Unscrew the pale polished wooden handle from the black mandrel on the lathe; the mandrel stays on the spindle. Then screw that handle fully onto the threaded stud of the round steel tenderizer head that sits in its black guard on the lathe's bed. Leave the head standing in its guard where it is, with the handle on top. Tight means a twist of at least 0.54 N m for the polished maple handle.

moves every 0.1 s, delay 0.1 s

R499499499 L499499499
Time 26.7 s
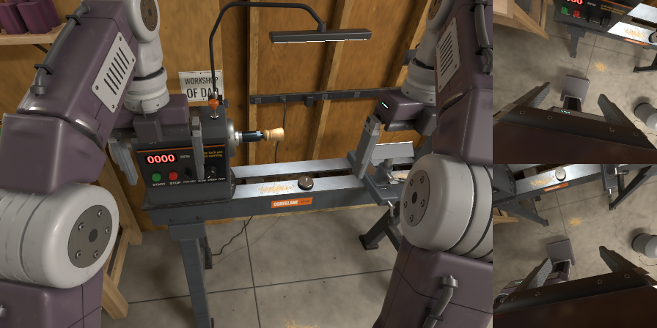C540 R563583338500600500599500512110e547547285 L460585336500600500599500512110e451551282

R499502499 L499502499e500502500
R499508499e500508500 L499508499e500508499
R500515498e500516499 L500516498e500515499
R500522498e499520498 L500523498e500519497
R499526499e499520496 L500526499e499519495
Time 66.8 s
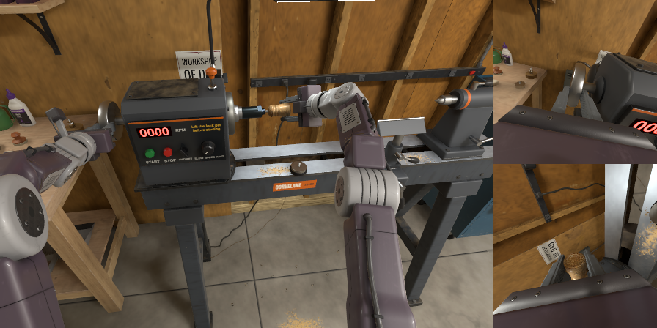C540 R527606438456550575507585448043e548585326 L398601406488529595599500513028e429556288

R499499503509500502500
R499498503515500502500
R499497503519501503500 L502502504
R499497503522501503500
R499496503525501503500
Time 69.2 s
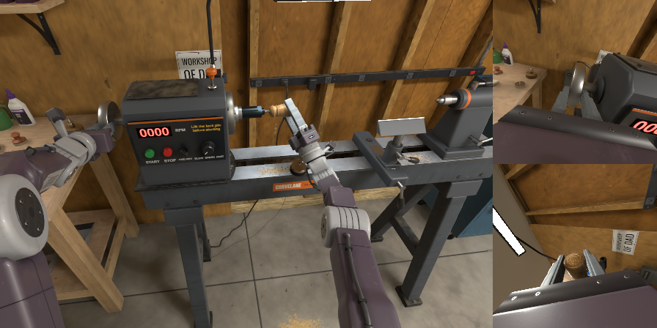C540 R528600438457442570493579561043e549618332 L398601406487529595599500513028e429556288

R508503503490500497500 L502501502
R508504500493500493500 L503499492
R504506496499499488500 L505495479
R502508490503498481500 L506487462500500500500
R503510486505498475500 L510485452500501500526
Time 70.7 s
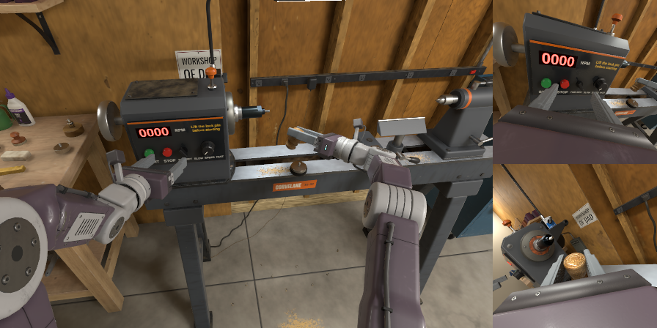C540 R535621425425516564566524571043e564593324 L455614381522530593597501477077e443547273

R506515488505498472500 L559520504499510500500
R506514489504498474500 L559519506500510500500
R503514492502498483500 L558519508500510500500
R500513496501499493500 L558519509500510500500
R499508499 L557519512500510500500
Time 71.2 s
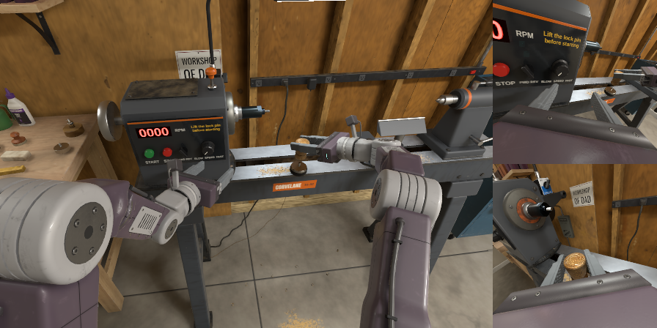C540 R538628421431534564568500573043e563584321 L482623385535530589593501463077e452553285

L557519514500510499500
L556519515500510499500
R499498498 L555518517500510500500
L553518520500510500500
L552518523500510500500
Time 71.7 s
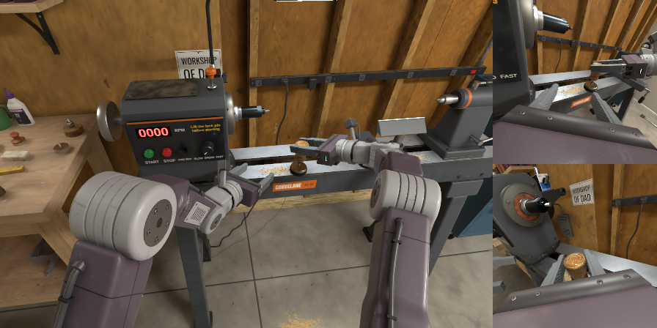C540 R538629421431534564568500573043e562584321 L512633394550531581585500448077e463565298

L551518526499510500500
L547516528499510500500
L537513524500509500500
L524509519501507500500
L511504510
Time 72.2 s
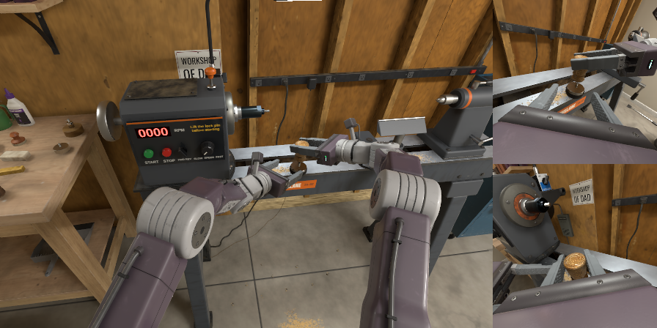C540 R537629421431534564568500573043e562584321 L533642407562532572576500435077e471584309

hold
hold
hold
hold
hold
L500499499
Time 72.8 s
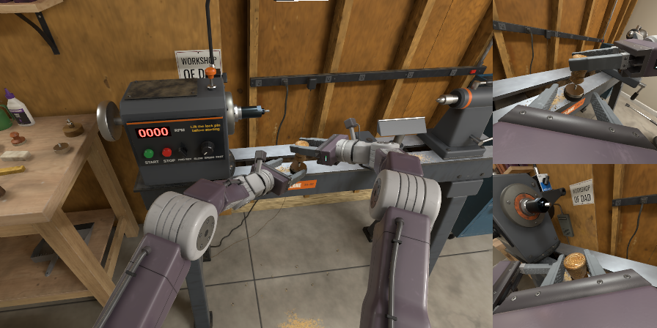C540 R537629421431534564568500573043e562584321 L534642408562531572575500434077e471586309

R499497497 L499498498
R499496496
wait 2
R499499499
hold
L500499499500500499495
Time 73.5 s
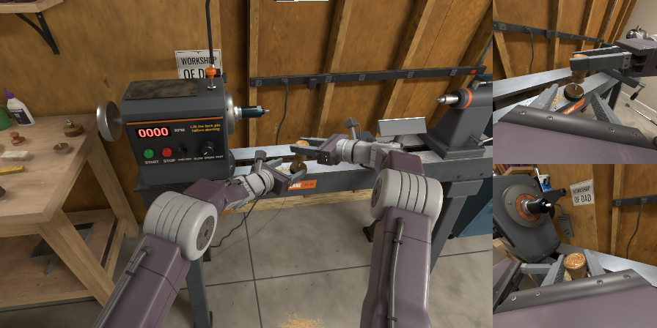C540 R537628421431534564568500573043e562583320 L534642408562531572575500434077e471586309

R499499498 L502501502501500498500
L505503505502500498500
R499500499501500501500 L509505510504500496500
R499501499 L513506513506500495500
R499501498501500501500 L514506515506500495500
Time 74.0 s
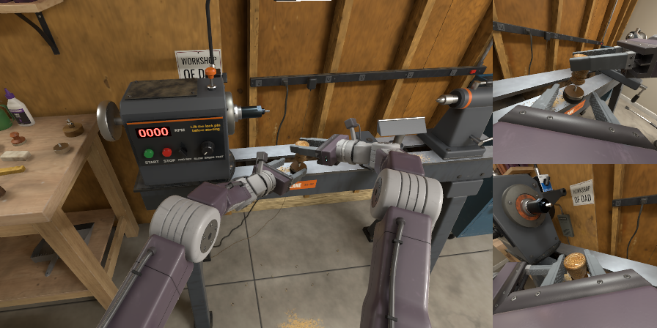C540 R537629421431533564568500573043e563584321 L537644412564526573575499434072e473595312

R499500498 L514504515506500495500
R499500498 L512502512506500495500
R499501498 L508500508504500496500
R499501498 L503499504
L500498501501500499500
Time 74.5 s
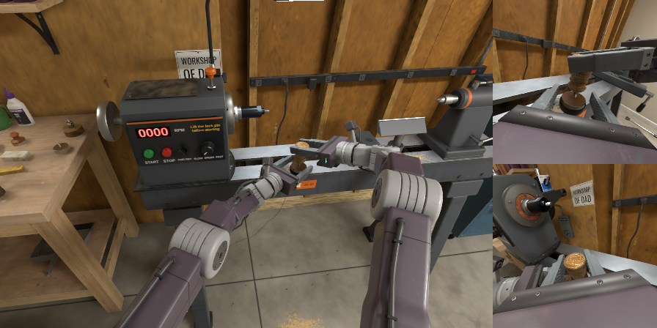C540 R537630420431532564568500573043e563584321 L544646419566515574575499434072e475612314

hold
L499499498501499500460
L499499498501499500460
L499498498500500500460
L499498498500500500490
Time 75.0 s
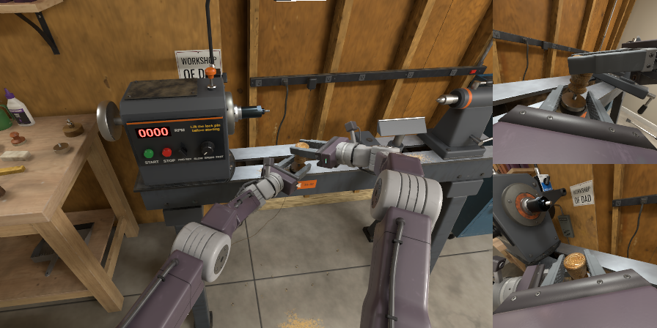C540 R537630420431533564568500573043e563584321 L544646419565514575575500434053e475612314

L499498498500500500490
L499498498500500500490
hold
L499499498
L499500498
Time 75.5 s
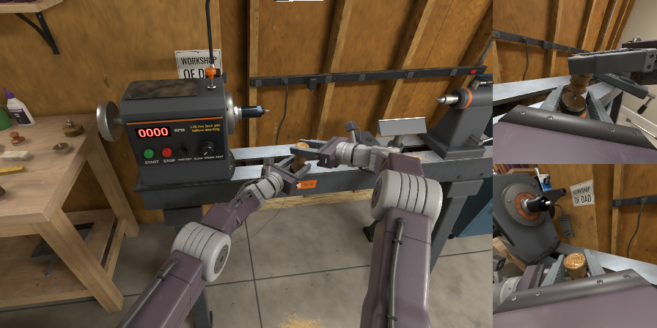C540 R537630420431533564568500573043e563584321 L544646419565514575575500434053e475612314

hold
hold
hold
R499500499
R498500500
R498501500
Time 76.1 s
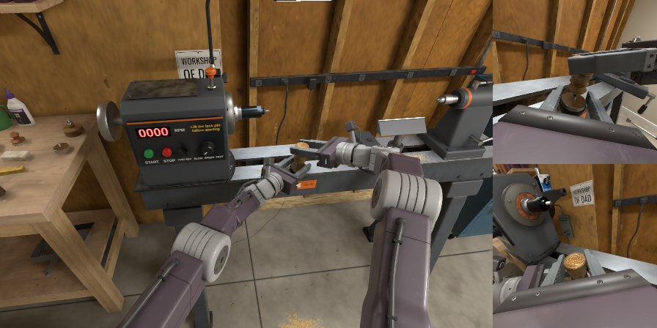C540 R537630421431533564568500573043e563585321 L544646419565514575575500434053e475613314

R499501499
R499502498
R500502499
R500502499499503500500
R500502500499507500500
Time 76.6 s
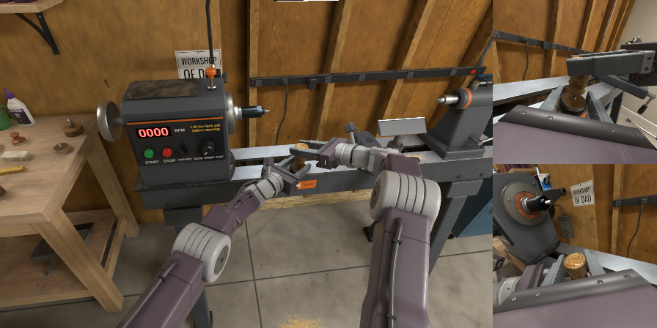C540 R537631421431532565568500573043e563584321 L544646419565514575575500434053e475613314

R501502501500513500500
R501502501500517500500
R501502500499512500500
L499501498
L499501498500500500500
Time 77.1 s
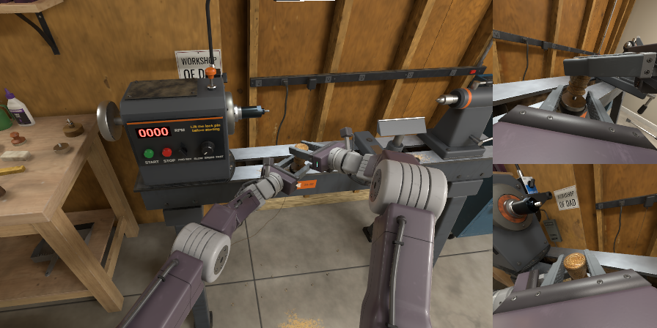C540 R538631422445532577582500558043e558575318 L544646419565514575575500434053e475613314

hold
hold
R499500499499500500510
R499500499499500500507
hold
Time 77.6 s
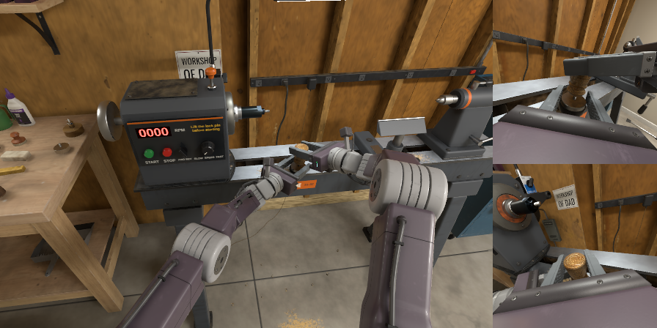C540 R538631422445533577582500558052e558575318 L544646419565514575575500434053e475613314

hold
R500499497500498500500
R503501493500493500500
R507502492500489500500
R510503493499488499500
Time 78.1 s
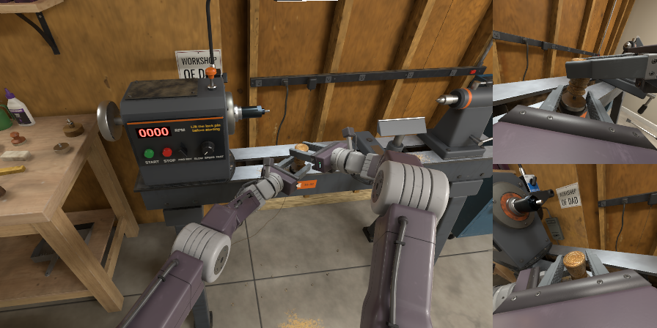C540 R540632419437533570575500567050e561578318 L544646419565514575575500434053e475613314

R501503501499491499500
R486502515 L499501498
R473500526500499500500
R468499531
R473498522
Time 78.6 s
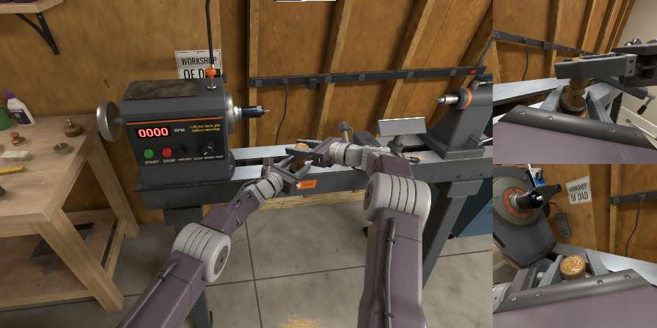C540 R531633429433534566570501571050e559591325 L544646419565514575575499434053e475613314

R482498506
R496498489
R514499477
R526499470
R530499467
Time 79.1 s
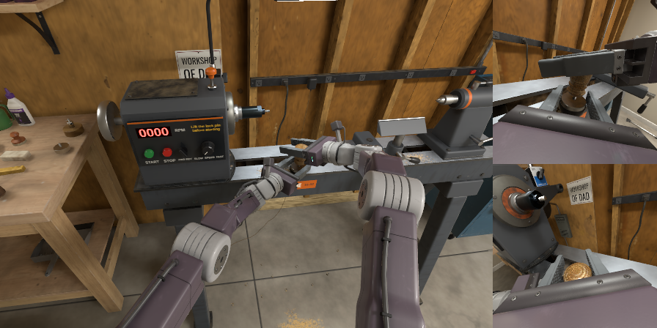C540 R534633423433534566571500571050e560584322 L544646419565514574575500434053e475613314

R525499477
R516500493
R501500510
R484500521
R473500528
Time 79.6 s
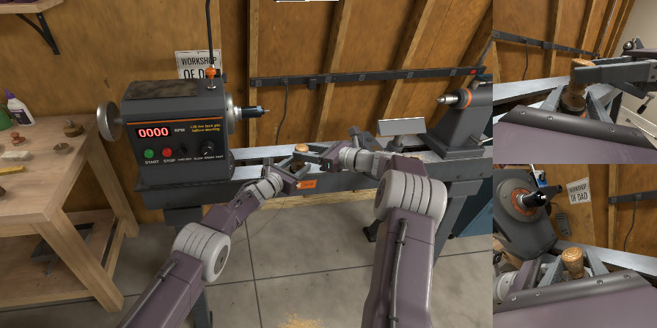C540 R538633422433534566570501571050e562586322 L544646419565514575575499434053e475613314

R468499530
R473499522
R482498506
R497498489
R514499477
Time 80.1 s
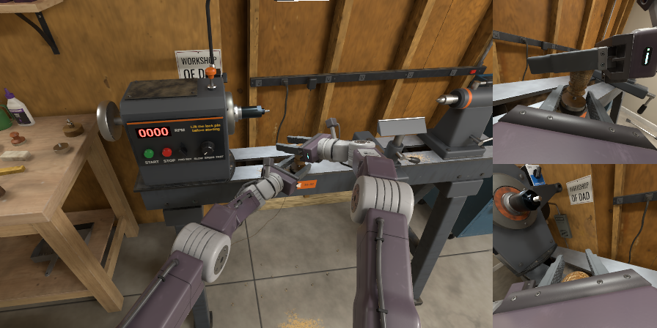C540 R529633429433534566571500571050e557589325 L544646419565513574575500434053e475613314

R526499470
R529499467
R525499477
R516500493
R502500509
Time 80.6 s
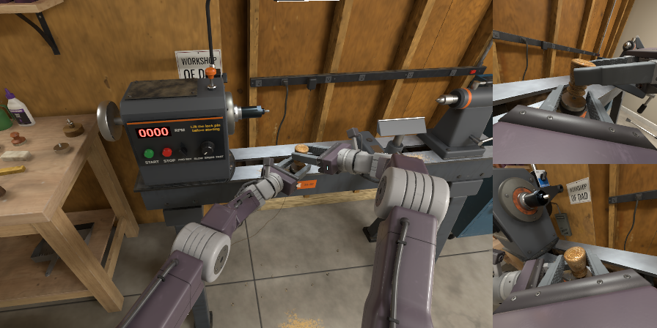C540 R541633418433534566570500571050e564582320 L544646419565514574575500434053e475613314

R484500521
R473499528
R468499531
R473499522
R481499506
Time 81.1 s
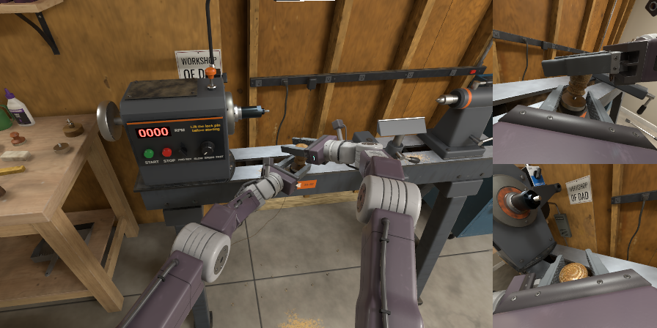C540 R530634430433534566570500571050e558593326 L544646419565514574575499434053e475613314

R497499489
R515498477
R526498470
R529499467
R525499476
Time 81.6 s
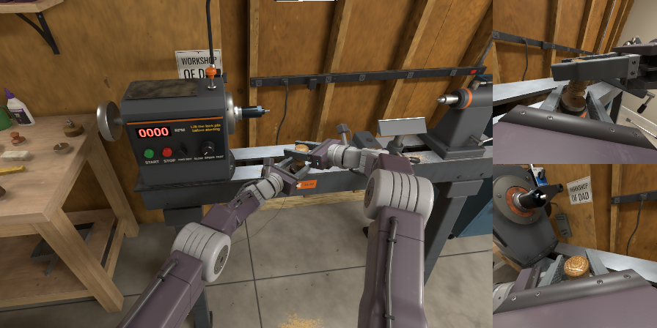C540 R537633420433534567571500571050e562582320 L544646419565514574575500434053e475613314

R516500493
R501500510
R484500521
R473500528
R468499531
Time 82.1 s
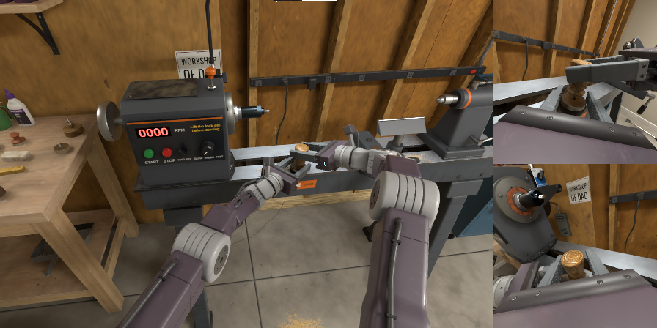C540 R534634426433534566570501571050e561588323 L544646419565514575575499434053e475613314

R473499522
R482498506
R497498489
R514498476
R526499470
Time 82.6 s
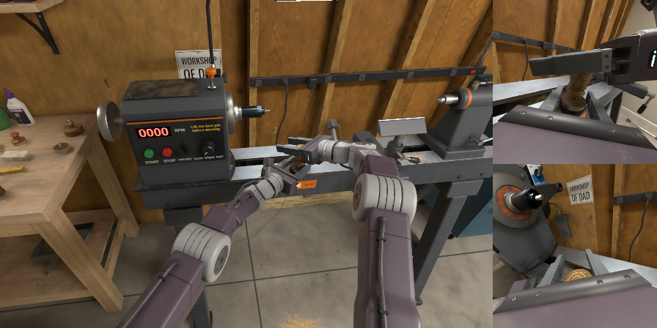C540 R531634426433534566571500571050e559587324 L544646419565514574575500434053e475613314

R529499467
R525499477
R516500493
R502501510
R484500521
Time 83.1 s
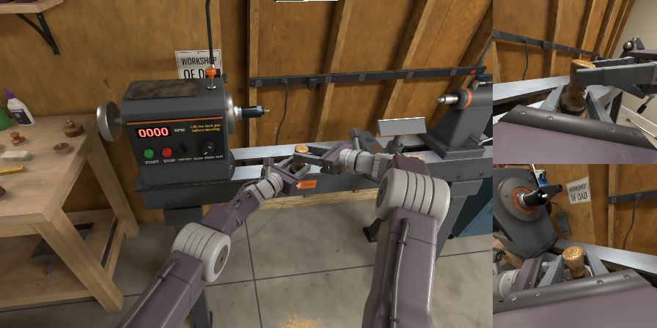C540 R540634420433534566570501571050e564584321 L544646419565514575575499434053e475613314

R473499528
R468499530
R473499521
R481498506
R496498489
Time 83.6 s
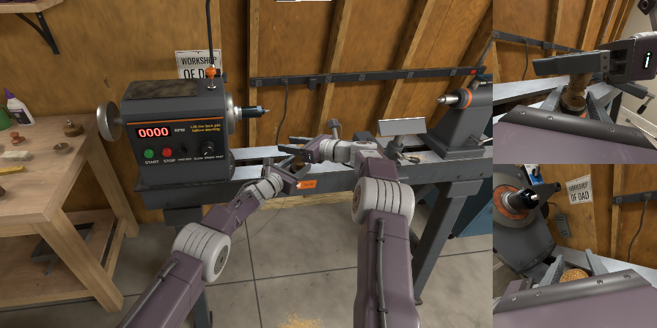C540 R528634430433534566570501571050e557592326 L544646419565514575575500434053e475613314

R515499477
R527499470
R530499468
R523499475
R513499489
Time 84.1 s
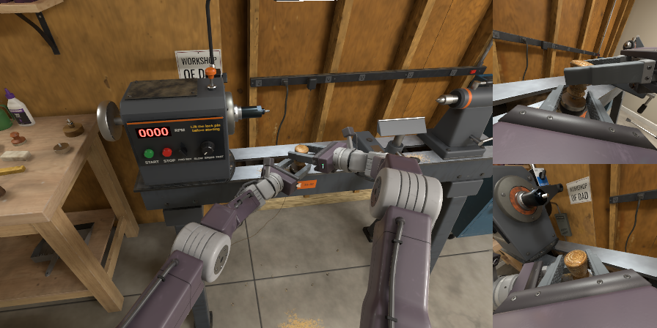C540 R539634418433534567571500571050e563581319 L544646419565514574575500434053e475613314

R505500499
hold
hold
hold
R502498502
R501498506500500499500
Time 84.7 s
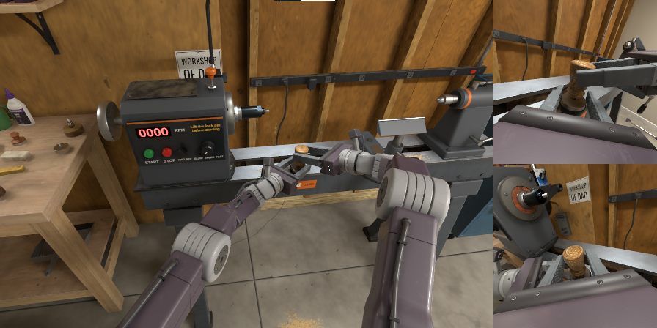C540 R541634418433534566570500571050e564583320 L544646419565514574575500434053e475613314

R490499514 L499501499
R477499524
R469499530
R470499528
R477499514
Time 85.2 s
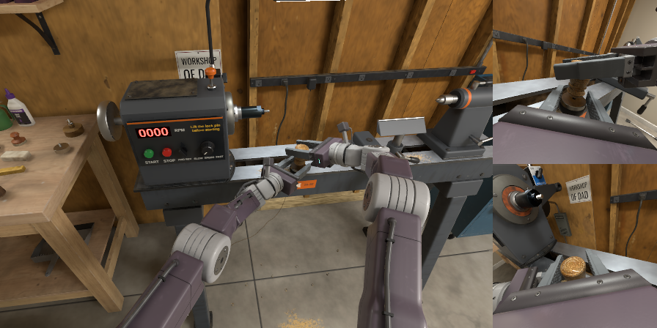C540 R531634429433535566570500571050e559592326 L544646419565513574575499434053e475613314

R488499498
R506498482
R522498473
R529499468
R528499470
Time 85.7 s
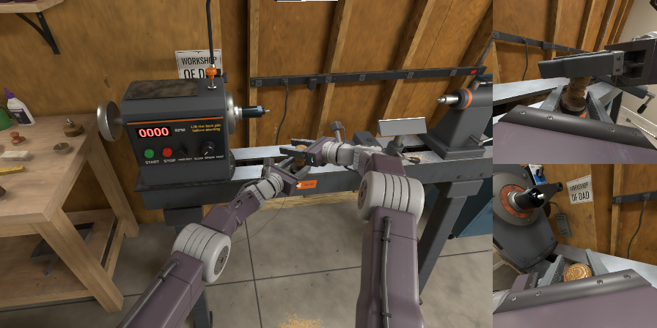C540 R536634421434534566571500571050e561584321 L544646419565514574575500434053e475613314

R520500485
R510500501 L498501499
R493500516
R478499525
R469499530
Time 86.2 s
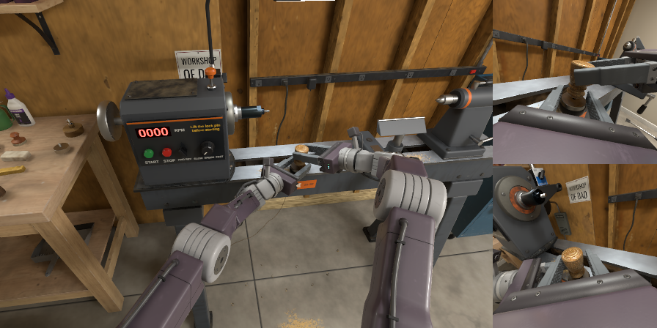C540 R538634422433535566570500571051e562587323 L544646419565514575575499434053e475613314

R470499528
R477499514
R488498498
R506498482
R521499472
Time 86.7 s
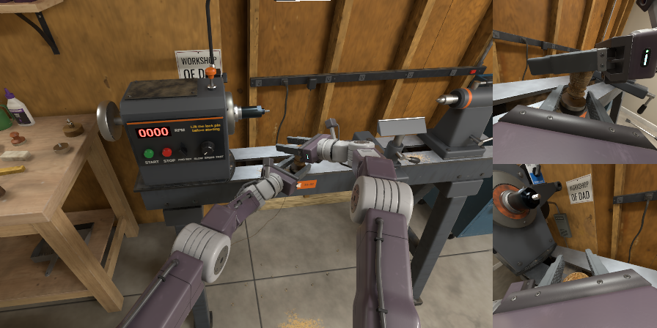C540 R529634428434535566571500571050e558589325 L544646419565513574575500434053e475613314

R529499468
R528499470
R521499485
R511500501
R493500516
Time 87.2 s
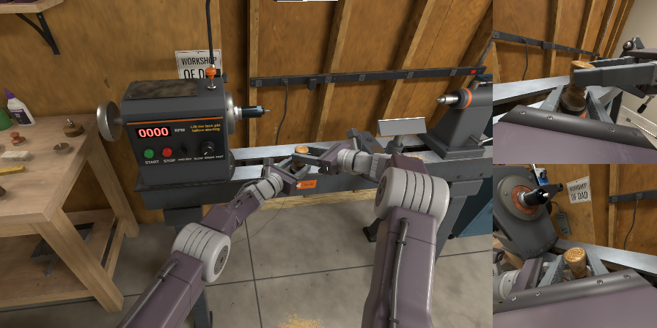C540 R541634418433534566571500571050e564583320 L544646419565514574575500434053e475613314

R478500525
R469500531
R469499528
R477498514
R488498498
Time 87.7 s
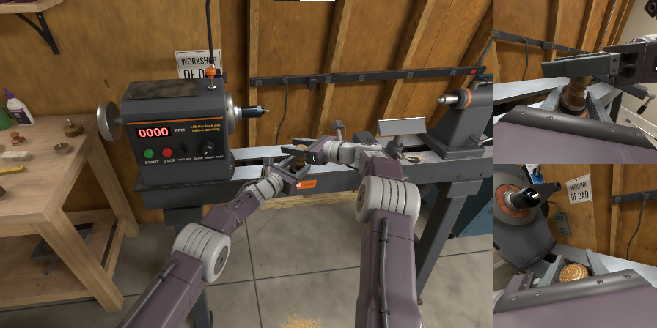C540 R529634430433535566570500571050e557593326 L544646419565514574575499434053e475613314

R506499482
R521499473
R529499468
R529499470
R521499484
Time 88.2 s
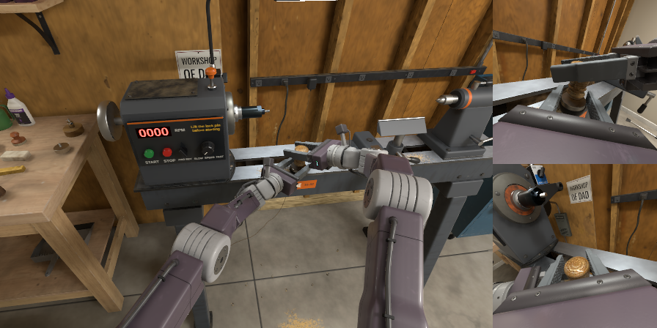C540 R537634420434534566571500571050e563582320 L544646419565514574575500434053e475613314

R510500501
R492500517
R478500525
R470499530
R470499528
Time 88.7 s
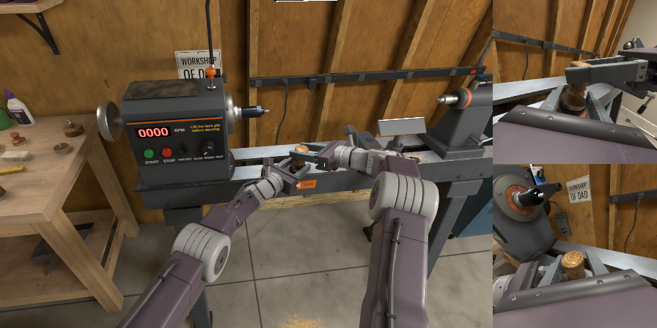C540 R534634426433535566570500571050e560590324 L544646419565514575575499434053e475613314

R477498514
R488498498
R505498483
R521499473
R529500468
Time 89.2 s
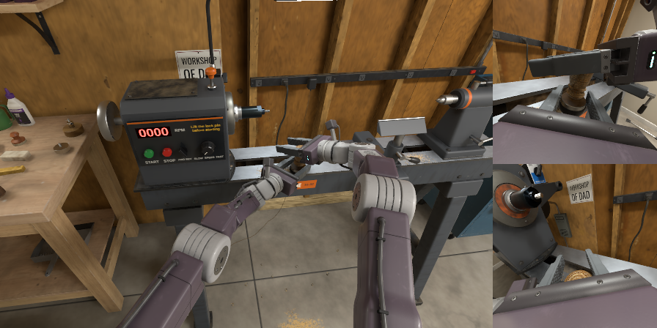C540 R531634426434534566571500571050e559586323 L544646419565513574575500434053e475613314

R528499470
R521500484
R511500501
R493500517
R477499526
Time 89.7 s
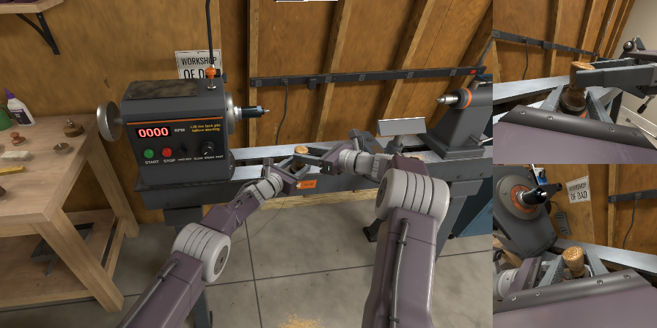C540 R541634419433534566570500571051e563585321 L544646419565514575575499434053e475613314

R469499530
R469499528
R477498514
R488498497
R506498482
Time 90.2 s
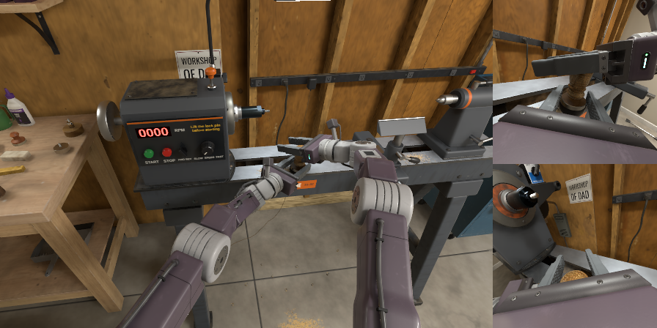C540 R528634430433535566570500571050e557591326 L544646419565514574575500434053e475613314

R521499473
R529500468
R528499470
R521499485
R511500501
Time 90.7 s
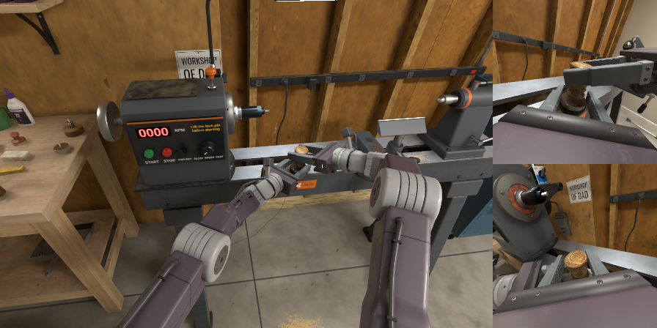C540 R539634418434534566571500571050e563582320 L544646419565514574575500434053e475613314

R493500516
R477499525
R469499530
R469499528
R477499514
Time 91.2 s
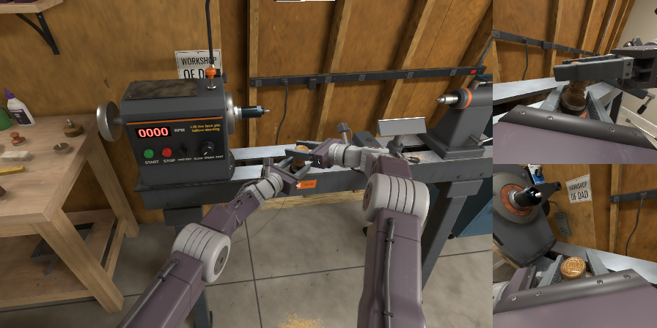C540 R531635429433535566570500571050e558592326 L544646419565514574575499434053e475613314

R488499498
R506498482
R522499473
R531499470
R532499473
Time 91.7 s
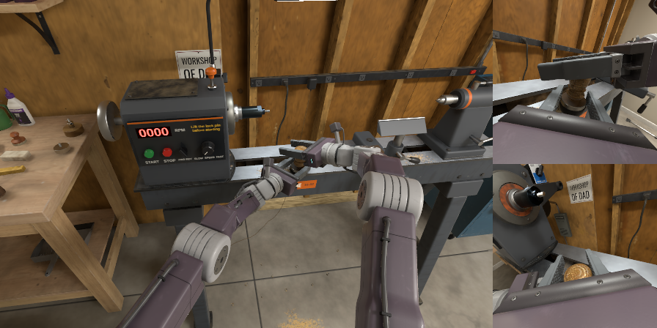C540 R536635422433534566571500571050e561584322 L544646419565514574575500434053e475613314

R520499484
R507499494
hold
hold
hold
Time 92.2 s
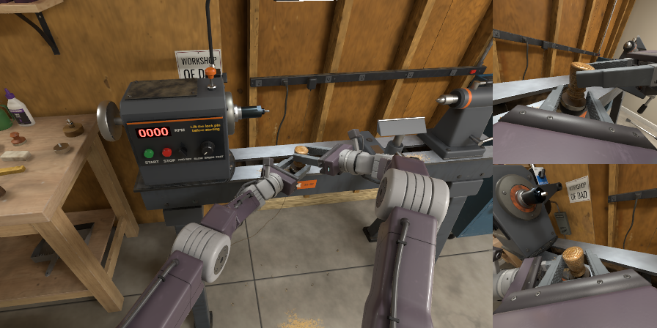C540 R541635418433534566571500571050e564583320 L544646419565514575575499434053e475613314

R501500500
R501501503
R490501513 L499501498
R477501524
R470500530
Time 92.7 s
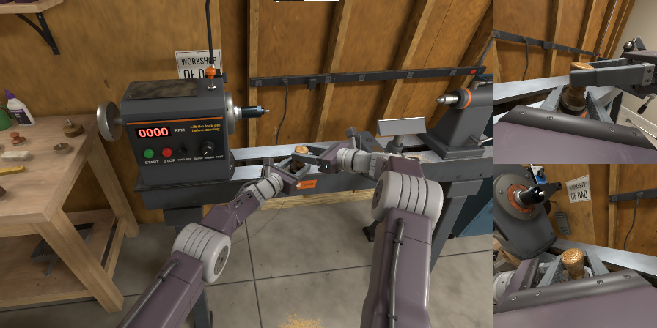C540 R535635425433535566570500571051e562587323 L544646419565514575575499434053e475613314

R470499528
R477498515
R488498498
R506498482
R521499473
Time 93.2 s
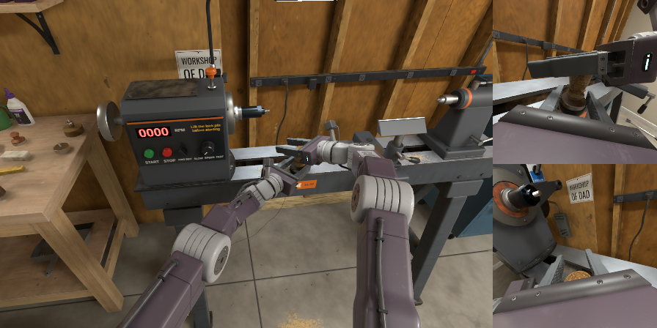C540 R530635427434534566571500571050e558589325 L544646419565513574575500434053e475613314

R529500468
R528500470 L499501499
R521500484
R510500501
R493500516
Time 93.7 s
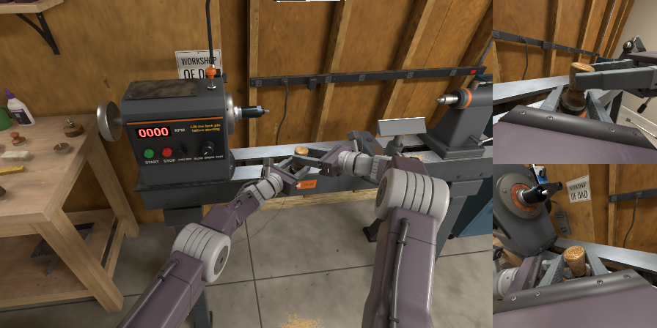C540 R541635419433534566570500571051e564584320 L544646419565514574575499434053e475613314

R477499525
R470499530
R470499529
R477499514
R488498498
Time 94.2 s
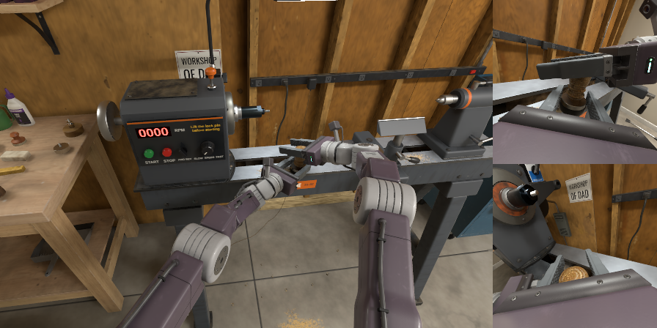C540 R528636430433535566570500571050e558593326 L544646419565513574575500434053e475613314

R506498482
R521499472
R528500468
R528499471
R521500485
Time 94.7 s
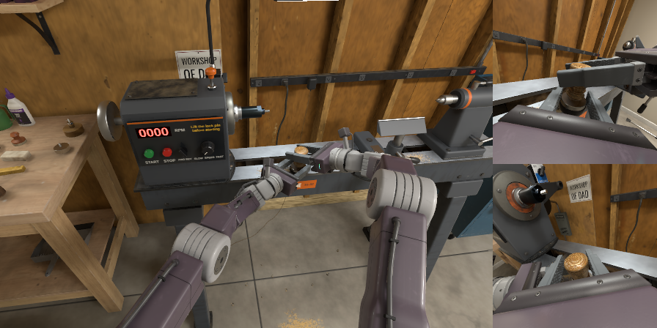C540 R538635418434534566571500571050e563583320 L544646419565514574575500434053e475613314

R511500501
R493500516
R477499525
R469499530
R470499528
